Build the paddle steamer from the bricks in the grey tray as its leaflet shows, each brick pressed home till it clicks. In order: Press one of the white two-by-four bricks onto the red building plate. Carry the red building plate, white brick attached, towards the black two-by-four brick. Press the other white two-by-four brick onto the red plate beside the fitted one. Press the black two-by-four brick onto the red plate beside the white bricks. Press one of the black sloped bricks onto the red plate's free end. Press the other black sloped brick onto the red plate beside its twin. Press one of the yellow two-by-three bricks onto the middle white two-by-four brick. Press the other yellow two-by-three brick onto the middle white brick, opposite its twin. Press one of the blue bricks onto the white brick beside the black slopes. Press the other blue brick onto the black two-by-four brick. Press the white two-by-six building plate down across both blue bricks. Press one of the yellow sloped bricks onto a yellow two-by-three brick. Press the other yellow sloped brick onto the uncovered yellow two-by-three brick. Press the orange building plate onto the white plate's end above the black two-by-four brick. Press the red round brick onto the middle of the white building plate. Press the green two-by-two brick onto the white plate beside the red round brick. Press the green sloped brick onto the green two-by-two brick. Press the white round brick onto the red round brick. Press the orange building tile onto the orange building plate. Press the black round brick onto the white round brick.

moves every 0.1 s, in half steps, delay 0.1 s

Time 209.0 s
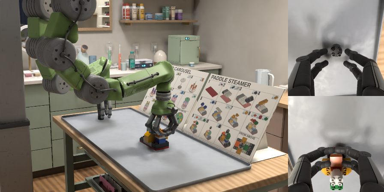C513 R518620593500600500415501448000t518491630i518504630m482521629r482479630e454564549 L448628702500600500468500595043t519530646i518470646m482471646r482529646e403575640

hold
Rt500502500
hold
Rt500502499
hold
hold
Rt500501499
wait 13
R499500497t500501499i500499499 L498502499t500497500i500503500m500503500r500496500
Rt500495500i500507500m500501500r500499500 L498504499t500491500i500509500m500509500r500491500
R498498499t500486501i500518501m500505501r500495501 Lt500489500i500511500m500511500r500488500
R498496499t500482501i500523501m500507501r500492501 Lt500495500i500505500m500504500r500496500
R499486497t500486500i500518500 Lt500491497i500515495m500514495r500486495
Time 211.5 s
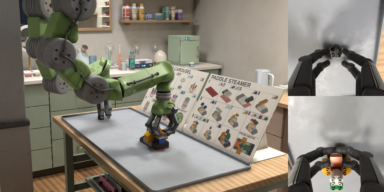C513 R518620593500600500415500448017t518482631i518515631m482524630r482477630e454564549 L448629702500600500468500595029t519522647i518477647m482480646r482520647e403575640

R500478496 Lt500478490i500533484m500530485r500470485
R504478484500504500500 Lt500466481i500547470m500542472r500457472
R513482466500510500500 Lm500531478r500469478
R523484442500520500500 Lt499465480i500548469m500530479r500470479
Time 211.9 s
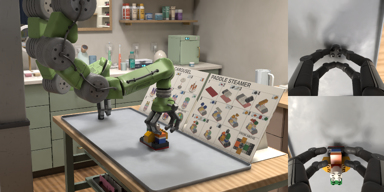C513 R519616590500600500414500450041t518471631i518528630m482528630r482472631e454562548 L448629702500600500468500595025t519520646i518479646m482495640r482505640e403575640

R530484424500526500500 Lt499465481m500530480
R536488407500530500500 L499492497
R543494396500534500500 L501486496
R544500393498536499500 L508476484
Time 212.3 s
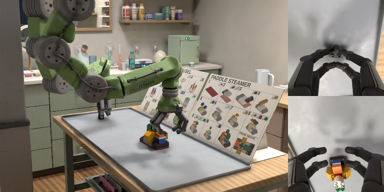C513 R526613574500600501405501468041t518471631i518529630m482528630r482472631e455562545 L448628702501600500468500595008t519512643i518487643m482496640r482505640e403575640

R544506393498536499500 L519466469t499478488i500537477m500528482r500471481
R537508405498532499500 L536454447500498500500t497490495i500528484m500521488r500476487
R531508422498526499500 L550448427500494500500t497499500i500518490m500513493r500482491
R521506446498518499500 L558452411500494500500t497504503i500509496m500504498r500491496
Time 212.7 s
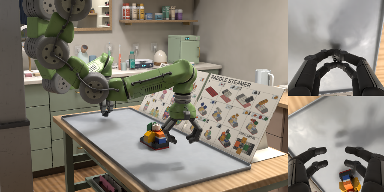C513 R534615553500600501400500492041t518471631i518529630m482528630r482472631e459562543 L454620694500600501466499594000t521501639i518492643m482497641r482507643e404575637

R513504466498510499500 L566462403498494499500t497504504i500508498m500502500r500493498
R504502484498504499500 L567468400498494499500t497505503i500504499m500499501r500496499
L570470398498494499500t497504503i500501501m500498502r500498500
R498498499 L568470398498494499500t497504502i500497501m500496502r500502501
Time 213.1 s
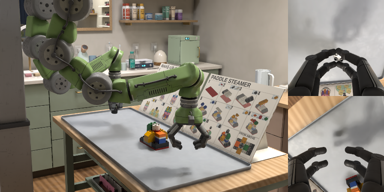C513 R537616546500600500400500499041t518471631i518529630m482528630r482472631e460562542 L468612674500600501462499593000t521508644i518494643m482494643r482507643e406574634

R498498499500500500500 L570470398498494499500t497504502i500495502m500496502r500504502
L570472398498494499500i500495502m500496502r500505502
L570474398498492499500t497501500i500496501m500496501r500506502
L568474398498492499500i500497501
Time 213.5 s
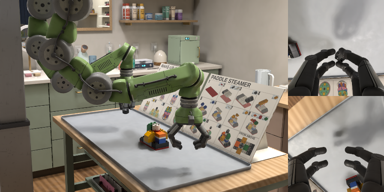C513 R537615546500600500400500499041t518471631i518529630m482528630r482472631e460562542 L483606652500600502458499591009t521515647i518490645m482490645r482507644e415571632

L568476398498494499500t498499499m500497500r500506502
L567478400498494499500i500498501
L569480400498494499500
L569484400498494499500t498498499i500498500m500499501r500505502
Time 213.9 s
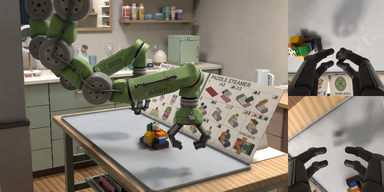C513 R537615546500600500400500499041t518471631i518529630m482528630r482472631e460562542 L497602631500600502453498588014t521517647i518487646m482486645r482510644e428566627

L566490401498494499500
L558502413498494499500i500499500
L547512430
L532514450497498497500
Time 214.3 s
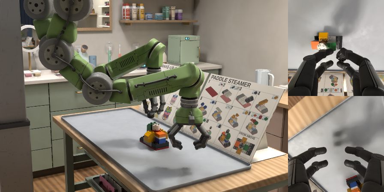C513 R537616546500600500400500499041t518471631i518529630m482528630r482472631e460562542 L511601611499600501450498586016t521518647i518486646m482485646r482510644e440563620

L520508471497498497500
L507504488
hold
hold
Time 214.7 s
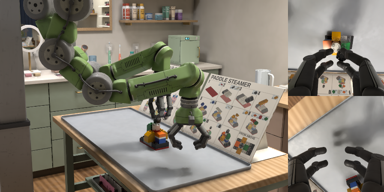C513 R537615546500600500400500499041t518471631i518529630m482528630r482472631e460562542 L515603605500600500449500586016t521518647i518485646m482486646r482510645e442562618

hold
hold
hold
R497498503
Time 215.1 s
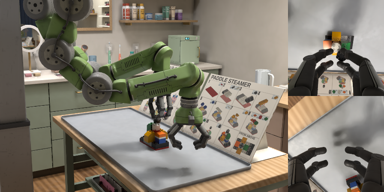C513 R537616546500600500400500499041t518471631i518529630m482528630r482472631e460562542 L515603605500600500449500586016t521518647i518485646m482486646r482510645e442562618

Le498480499
R497498503 Le498480499
Le498480499
Le498480499
